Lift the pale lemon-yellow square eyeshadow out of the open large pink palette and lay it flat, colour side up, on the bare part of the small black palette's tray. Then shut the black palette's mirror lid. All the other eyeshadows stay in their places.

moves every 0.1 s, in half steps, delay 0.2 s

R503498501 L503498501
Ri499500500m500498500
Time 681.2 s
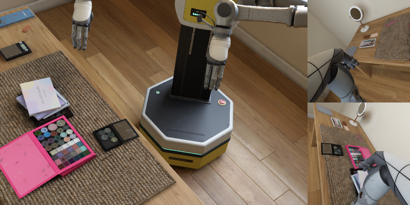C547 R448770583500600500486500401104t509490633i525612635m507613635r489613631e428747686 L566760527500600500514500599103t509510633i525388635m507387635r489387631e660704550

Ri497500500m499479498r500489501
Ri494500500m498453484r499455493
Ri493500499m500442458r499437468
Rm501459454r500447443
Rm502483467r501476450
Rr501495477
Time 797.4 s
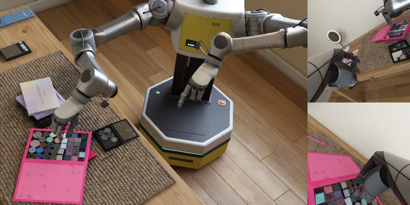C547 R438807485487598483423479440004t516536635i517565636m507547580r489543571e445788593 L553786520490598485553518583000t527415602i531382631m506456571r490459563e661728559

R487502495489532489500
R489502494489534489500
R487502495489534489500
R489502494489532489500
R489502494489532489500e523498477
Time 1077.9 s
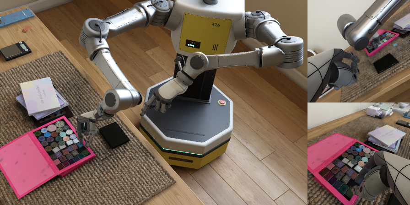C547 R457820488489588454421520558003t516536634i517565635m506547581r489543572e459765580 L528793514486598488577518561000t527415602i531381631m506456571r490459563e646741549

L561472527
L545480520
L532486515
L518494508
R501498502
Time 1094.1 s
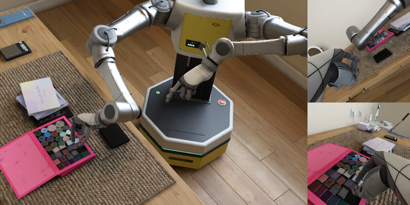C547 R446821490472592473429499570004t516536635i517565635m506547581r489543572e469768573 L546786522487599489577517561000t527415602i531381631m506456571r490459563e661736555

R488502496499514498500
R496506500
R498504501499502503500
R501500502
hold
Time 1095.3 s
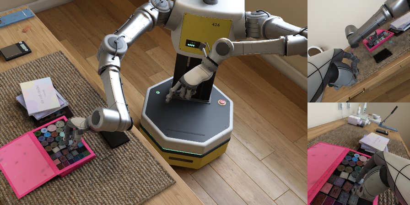C547 R442822488472593476440502580004t516536635i517565635m506547581r489543572e475772568 L546786522487599490577517561000t527415602i531381631m506456571r490459563e661736555

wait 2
R503498501
hold
R503500503
R503500503
hold
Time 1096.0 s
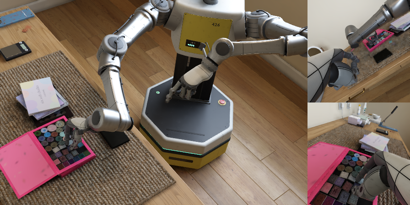C547 R442822488472593476440502580004t516536635i517565635m506547581r489543572e476772568 L546786522487599490577517561000t527415602i531381631m506456571r490459563e661736555

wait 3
R502498504
R502500504
hold
hold
R503498503
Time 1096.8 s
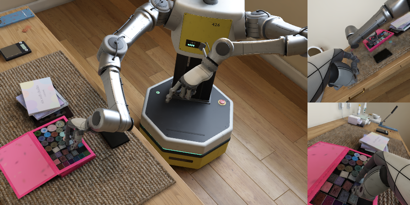C547 R442823488472593476440502580004t516536635i517565635m506547581r489543572e476773568 L546786522487599490577517561000t527415602i531381631m506456571r490459563e661736555

R503500503
hold
hold
hold
R502498504t501504500i500497500
Rt501506500i500495500
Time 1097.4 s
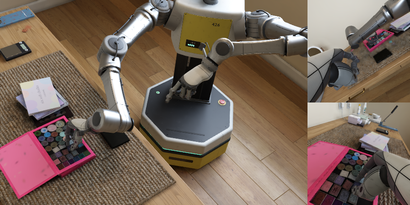C547 R442823488472593476440502580004t516536635i517565635m506547581r489543572e476773568 L546786522487599490577517561000t527415602i531381631m506456571r490459563e661736555

hold
Rt501505500i501495500
Rt500502499i500497499m500500499r500500499
Rt500502499m500500498r500500498
Rm500500497
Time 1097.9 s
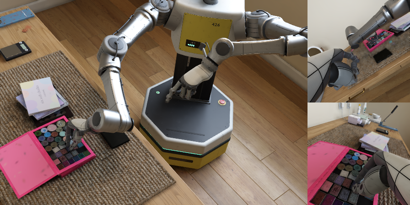C547 R442823488472593476440502580000t517541635i517561636m506547581r489543572e476773568 L546786522487599490577517561000t527415602i531381631m506456571r490459563e661736555

Rr500500498
hold
R502496504
hold
hold
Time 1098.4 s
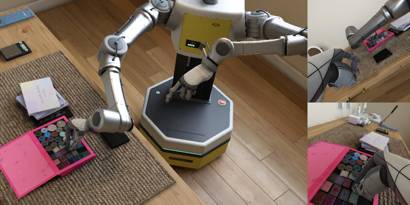C547 R442823488472593476440502580000t517540635i517561636m506547578r489543569e476773568 L546786522487599490577517561000t527415602i531381631m506456571r490459563e661736555

R502494504
R502492504
R502490504
R502488504
R502486504
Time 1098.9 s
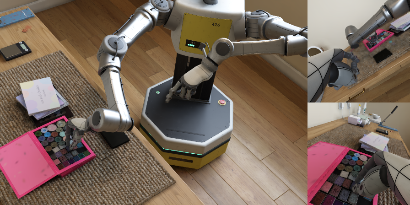C547 R442822488472593476440502580000t517540635i517561636m506547578r489543569e476772568 L546786522487599490577517561000t527415602i531381631m506456571r490459563e661736555

R502486504
R502488504
hold
hold
hold
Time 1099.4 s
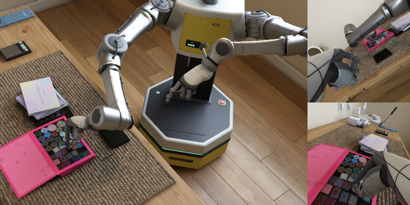C547 R442820488472593476440502580000t517540635i517561636m506547578r489543569e476771568 L546786522487599490577517561000t527415602i531381631m506456571r490459563e661736555

R509498511500492500500e485486511
R517496521502482499500e459478528
R523492534501476497500
R527492539501470497500
R528492541499468498500
R526496541499468498500
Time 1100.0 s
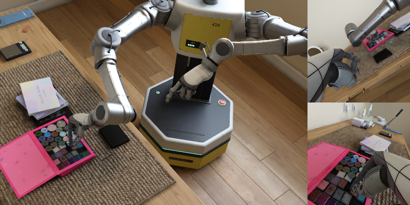C547 R446819493476593473429502571000t517540635i517561636m506547578r489543569e463765577 L546786522486599490577517561000t527415602i531381631m506456571r490459563e661736555

R523498540502468499500
R521500541502468499500
R520500539501468497500e462488544
R519504540501468497500e466488542
R517506536500472500500
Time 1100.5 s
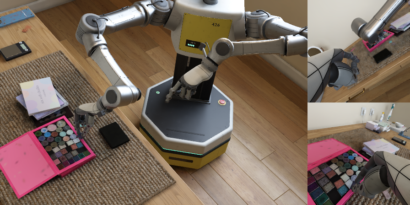C547 R452819503485593467412502547000t517540635i517561636m506547578r489543569e450761590 L546786522486599490577517561000t527415602i531381631m506456571r490459563e661736555

R516512533500478500500
R511520521
R506524510501496497500
R504520505
R503514503
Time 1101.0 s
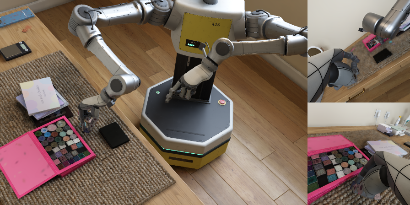C547 R456823510492593465404502529000t517540635i517561636m506547578r489543569e444762597 L546786522487599490577517561000t527415602i531381631m506456571r490459563e661736555

R503508503
R501504502
hold
R503500501
hold
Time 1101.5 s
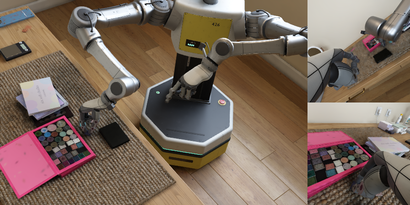C547 R456827510492594466404503529000t517540635i517561636m506547578r489543569e444763597 L545786522487599490577517561000t527415602i531381631m506456571r490459563e661736555

hold
R501498502
hold
hold
hold
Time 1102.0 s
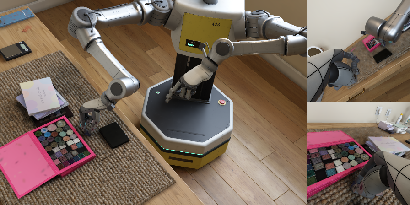C547 R456827510492594465404503529000t517540635i517561636m506547578r489543569e444763597 L546786522487599490577517561000t527415602i531381631m506456571r490459563e661736555

hold
hold
R502496499
hold
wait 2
Rt500502499i500499499
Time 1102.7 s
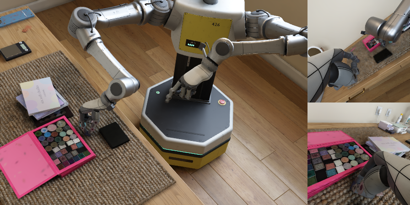C547 R456827510492594465404503529000t517540635i517561636m506547578r489543569e444763597 L546786522487599490577517561000t527415602i531381631m506456571r490459563e661736555

Rt500500499i500501499m500500501r500500501
Rt500498500i500503500m500500502r500500502
Rt500497500r500500503
Rr500500502
hold
hold
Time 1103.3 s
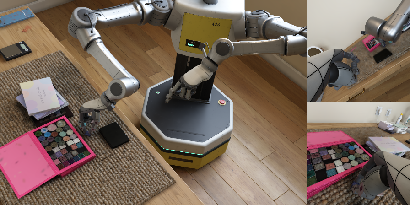C547 R456827510492594465404503529002t516537634i517564635m506547580r489543571e444763597 L545786522487599490577517561000t527415602i531381631m506456571r490459563e661736555

hold
R503494501
R503492501
R501488502
R501484502
R501484502
hold
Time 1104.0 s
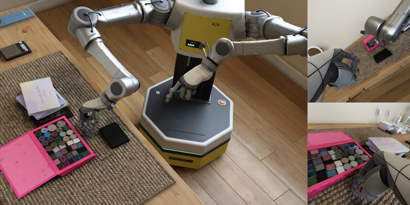C547 R456825510492594465404503529003t516537634i517564635m506547580r489543571e444762597 L545786522487599490577517561000t527415602i531381631m506456571r490459563e661736555

hold
hold
R502484495497500503500
R501470482495500504500
R502474462493504503500e523496471
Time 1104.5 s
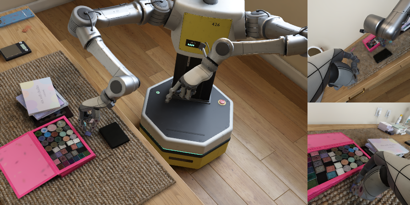C547 R456824510492593465404503529003t516537634i517564635m506547580r489543572e444762597 L545786522487599490577517561000t527415602i531381631m506456571r490459563e661736555

R503486445491508504500e534504456
R503494445491508504500e534512456
R503496455493508503500e532510461
R502496469e525510470
R502496480496502502500
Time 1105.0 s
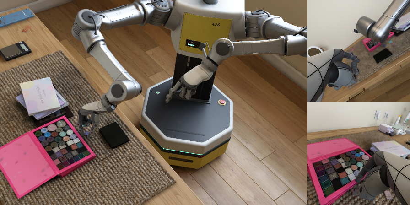C547 R456820498488591460406502533003t516537634i517564635m506547580r489543572e451762589 L546786522487599490577517561000t527415602i531381631m506456571r490459563e661736555

R501498491
hold
R503498501498500501500
hold
Rt500499500i499502500
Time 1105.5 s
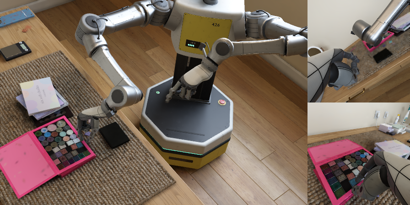C547 R456820494486590459406502535003t516537634i517564635m506547580r489543572e453763587 L546786522487599490577517561000t527415602i531381631m506456571r490459563e661736555

R494496502502492499500t500498500i499503500
R487494501504482500500
R479492502506472500500
R473490502506466500500
R470490501506466498500
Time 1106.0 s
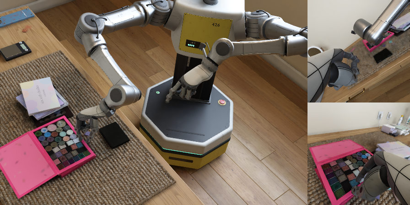C547 R454819494490591459404501527005t516535634i517566635m507547580r489543572e450762590 L546786522486599490577517561000t527415602i531381631m506456571r490459563e661736555

R470492501506466498500
R470494501506464500500e478494531
R470496501505464502500e480494530
R471494499505464502500
R472498501505464502500
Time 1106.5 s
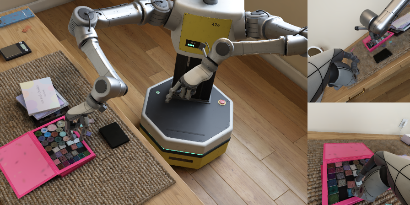C547 R446818494503593465400501495006t516535634i517566635m507547580r489543572e443761599 L545786522487599490577517561000t527415602i531381631m506456571r490459563e661736555

R472498501504464500500
R472498501504464500500
R474498500503464503500
R476500499503466503500
R478500500503472501500
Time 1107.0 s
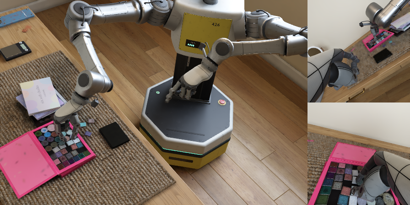C547 R439819493512595473408501462006t516535634i517566635m507547580r489543572e438761606 L545786522487599490577517561000t527415602i531381631m506456571r490459563e661736555

R480500499502480499500
R485506500500486500500
R489510500500492500500
R496506502500496500500
hold
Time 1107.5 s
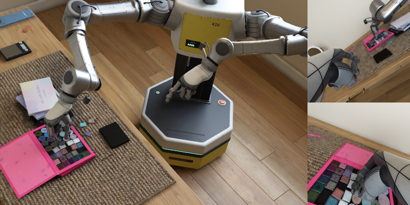C547 R434820493517596478418501443006t516535634i517566635m507547580r489543572e437762609 L546786522487599490577517561000t527415602i531381631m506456571r490459563e661736555

R503496501
hold
hold
R501500502
R503502501
R502502499
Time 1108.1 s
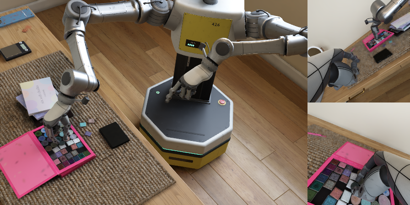C547 R433821493517596478418502443006t516535634i517566635m507547580r489543572e437763609 L546786522487599490577517561000t527415602i531381631m506456571r490459563e661736555

hold
R501500502
R501500502
hold
hold
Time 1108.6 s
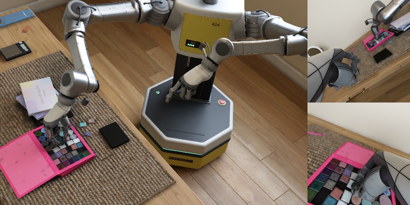C547 R433822493517596478418502443006t516535634i517566635m507547580r489543572e437763608 L546786522487599490577517561000t527415602i531381631m506456571r490459563e661736555

R503498501
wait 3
R501498502
hold
hold
R503500503
hold
hold
R501498502
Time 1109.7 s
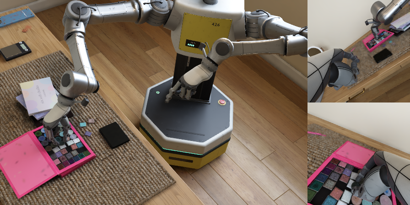C547 R433823493517596478418502443006t516535634i517566635m507547580r489543572e437764608 L546786522487599490577517561000t527415602i531381631m506456571r490459563e661736555

hold
hold
R503498501
hold
hold
hold
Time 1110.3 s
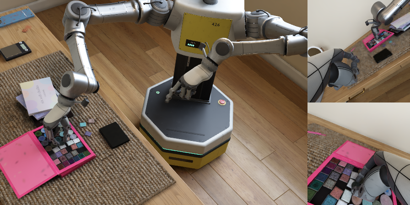C547 R433823493517596478418502443006t516535634i517566635m507547580r489543572e437764608 L546786522487599490577517561000t527415602i531381631m506456571r490459563e661736555

Rt501504500i501497500
Rt501506500i501496500
Ri500495500
Rt501505500i500495500
Rt500500499i500495500
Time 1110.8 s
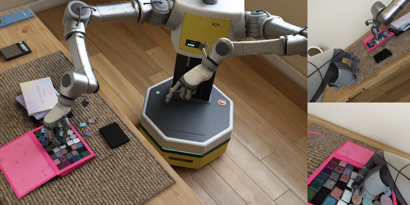C547 R433823493517596478418502443000t517539635i517563636m506547580r489543572e437764608 L546786522487599490577517561000t527415602i531381631m506456571r490459563e661736555

Rt500503499i500498499r500500499
Rm500500499r500500498
Rm500500498
Rr500500498
Rm500500498
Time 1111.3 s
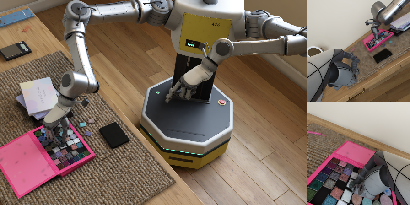C547 R433823493517596478418502443000t517540634i517561635m506547579r489543570e437764608 L545786522487599490577517561000t527415602i531381631m506456571r490459563e661736555

R501496502
Re505492496
R503494501
R503490501
R503488501
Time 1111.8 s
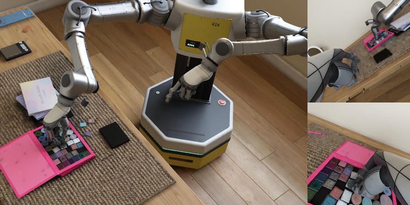C547 R433823493517596478418502443000t517541634i517561635m507548577r489543569e437762608 L545786522487599490577517561000t527415602i531381631m506456571r490459563e661736555

R501486502
R503484501
R503482501
R503486501
hold
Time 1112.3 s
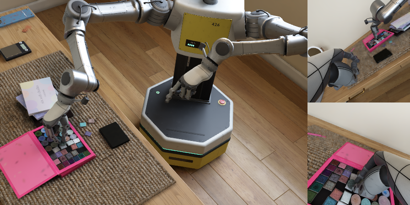C547 R433820492517596478418502443000t517541634i517561635m507548577r489543569e437761608 L545786522487599490577517561000t527415602i531381631m506456571r490459563e661736555

hold
R503496503
hold
R501496502
R508496503500502500500
R519498505500510500500
